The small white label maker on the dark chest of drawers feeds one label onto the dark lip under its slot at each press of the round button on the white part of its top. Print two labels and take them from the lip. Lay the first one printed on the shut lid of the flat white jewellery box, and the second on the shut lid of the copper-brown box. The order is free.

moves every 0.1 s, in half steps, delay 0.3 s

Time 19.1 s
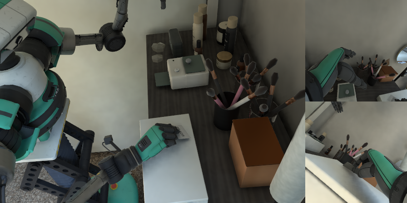C546 R498670370575553540547415525000t516543624i517556625m507545564r490543557l478541552e409633278 L510602453530560426405522479096t515512623i521394624m504394625r487393622l472396602e438656492

Rt500503499i500497499
R500496500t500501500i500499500l500501499
R498494499t500499500i500501500
R495490497t500498500i500501500
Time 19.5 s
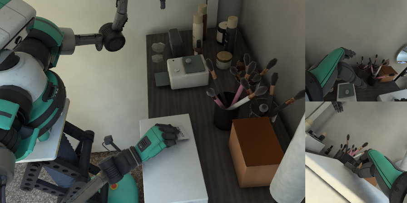C546 R497671370575553540547415525000t516543624i516556625m507544566r490542559l479540554e409633278 L509602453530560426405522479096t515512623i521394624m504394625r487393622l472396602e438656492

R493488497t500498500i500502500
R488488493t500497500i499503500
R482484492t500492500i499506500m500500502r500499501l500499501
R475470498t500486500i499511500m500499503r500498503l500499504
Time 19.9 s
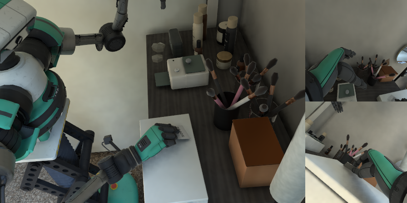C546 R497670369575553540547415526000t516542624i516557625m507544566r490542559l478541553e408633278 L510602453530560426405522479096t515512623i521394624m504394625r487393622l472396602e438656492

R474458510500500502500t499484500i499513500m500499504r500499505l500499503
R485462540496506511500i500508500m500499504l500500503
R500472572492510518500m500499503r500501503
R509482592489512523500m500500502r500500502l500500502
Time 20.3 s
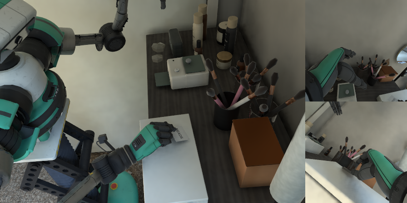C546 R493666368575553540547415525004t516534624i515563625m507544568r490541560l478540554e402633276 L510602453530560426405522479096t515512623i521394624m504394625r487393622l472396602e438656492

R513486602489512525500m500501503r500500502
R512488604489512525500e626444594
R510490604491514523500l501500501e615442609
R509490603490514521500e598452615
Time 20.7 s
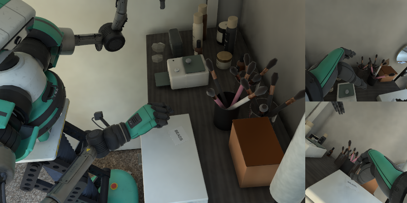C546 R492659384569566532560425526019t515523624i515571625m507543572r490541565l478540558e422626285 L509602453530560426405522479096t515512623i521394624m504394625r487393622l472396602e438656492

R509494603492512520500l501499501e579462619
R509494603494510520500r500499500
R509502603494510520500
R511500602496510519500e538490612
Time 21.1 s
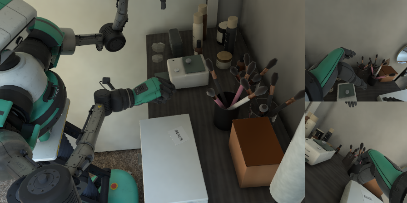C546 R495658406559579520574438525019t515523624i515571625m507544574r490541566l479540559e444615310 L510602453530560426405522479096t515512623i521394624m504394625r487393622l472396602e438656492

R511504600496510519500e527492617
R509512594496510517500e519504609
R509524584496510517500e511512600
R508534560497508513500
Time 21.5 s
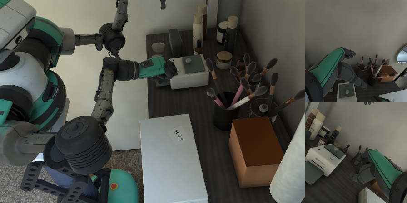C546 R496659425549586513584450522019t515523624i515571625m507544574r490540566l479539559e451613329 L510602453530560426405522479096t515512623i521394624m504394625r487393622l472396602e438656492

R506536534499506506500
R505524511
R502508501
hold
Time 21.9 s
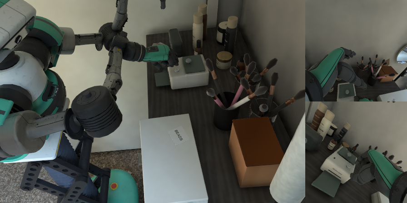C546 R498664443538592506591462518019t515523624i515571625m507544574r490540566l479539559e454615350 L509602453530560426405522479096t515512623i521394624m504394625r487393622l472396602e438656492

R500500498
hold
R502504500
R502508500
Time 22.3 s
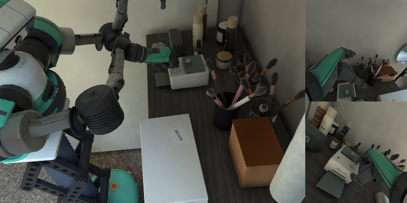C546 R498667444537593506591462516019t515523624i515571625m507544574r490540566l479539559e454617353 L510602453530560426405522479096t515512623i521394624m504394625r487393622l472396602e438656492

R501510498
R501510498
R500510500
R500510500
